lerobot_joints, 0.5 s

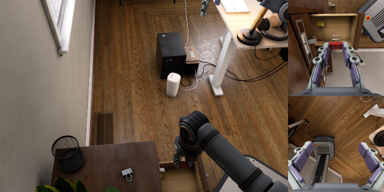R joints 55 0 58 0 -113 0, 641 -216 1015, 0 0 -100, 0 -100 0, 106. L joints -13 39 109 38 -92 -32, 370 356 820, 0 0 -100, -70 -71 0, 31. Torso joints 769. Camera 251 721 1614, 40 -49 -78, -77 -63 0
{"right_j1.pos": 54.9, "right_j2.pos": 0.0, "right_j3.pos": 58.5, "right_j4.pos": 0.0, "right_j5.pos": -113.4, "right_j6.pos": 0.0, "right_grip.pos": 100, "left_j1.pos": -12.8, "left_j2.pos": 39.2, "left_j3.pos": 109.4, "left_j4.pos": 38.0, "left_j5.pos": -92.3, "left_j6.pos": -32.3, "left_grip.pos": 30, "t1.pos": 768.7}

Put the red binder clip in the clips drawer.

{"right_j1.pos": 54.8, "right_j2.pos": 0.0, "right_j3.pos": 58.6, "right_j4.pos": 0.0, "right_j5.pos": -113.4, "right_j6.pos": 0.0, "right_grip.pos": 100, "left_j1.pos": -14.0, "left_j2.pos": 29.4, "left_j3.pos": 99.2, "left_j4.pos": 28.6, "left_j5.pos": -84.1, "left_j6.pos": -40.9, "left_grip.pos": 24, "t1.pos": 768.8}
